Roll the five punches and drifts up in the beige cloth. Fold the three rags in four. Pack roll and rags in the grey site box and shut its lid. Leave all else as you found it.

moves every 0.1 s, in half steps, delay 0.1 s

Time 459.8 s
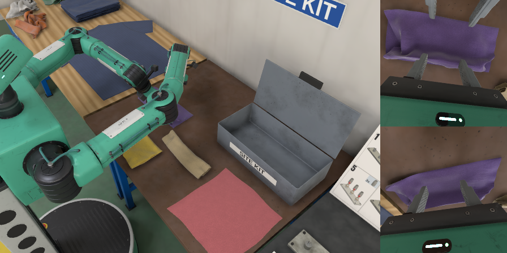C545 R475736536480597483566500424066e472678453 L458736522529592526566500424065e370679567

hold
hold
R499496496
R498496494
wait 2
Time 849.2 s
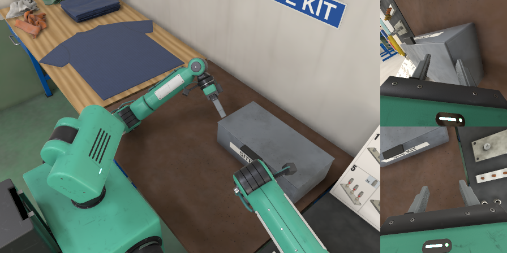C545 R548693373526590536554517418062e566647266 L530716478545567442507563578053e429727488

L497498499
hold
L496498500
hold
L496496501
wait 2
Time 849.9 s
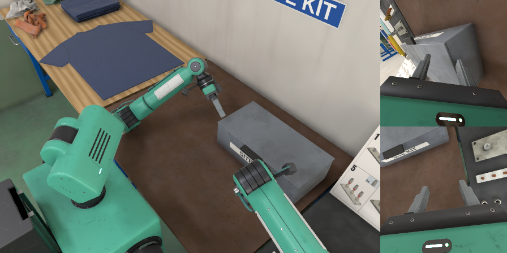C545 R548693373526590536554517418062e566647266 L530715478545567442507563578053e428727488

L497498499501500502500
hold
L496496500
hold
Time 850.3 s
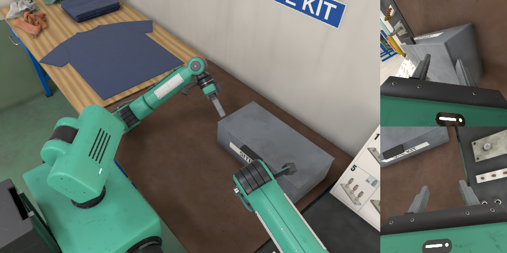C545 R548693373526590536554517418062e566647266 L529715478545568442506563578053e429726488

hold
L497498499
L496498500500498500503
hold
L496496501
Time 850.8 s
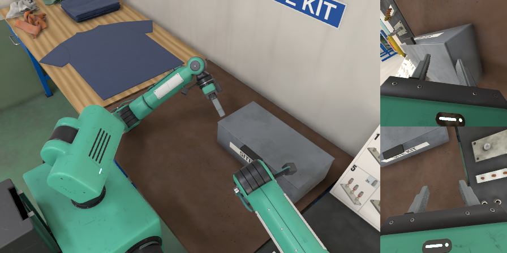C545 R548693373526590536554517418062e566647266 L529715479545568442506563578056e428726488

hold
hold
L497498499
L496498500
L496496500501500502500
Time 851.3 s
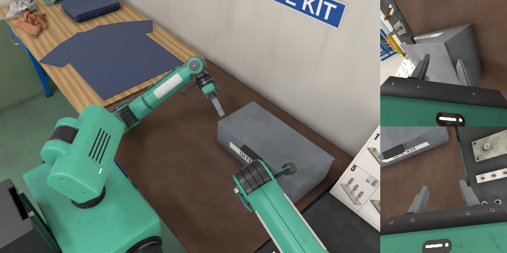C545 R548693373526590536554517418062e566647266 L529715479545568442506563578056e428726488

hold
L497498499
L496498500
hold
